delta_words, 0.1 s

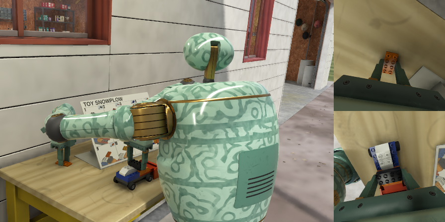R -79 516 1151, -1 100 1, -79 -2 62, 63. L -398 576 1258, -1 100 -1, 34 1 94, 31. Base. Camera 590, 2 25 97, 100 -8 0

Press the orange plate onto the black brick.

R right 1 down 6 tipaway 0 close 12 L left 1 close 12 B500500500
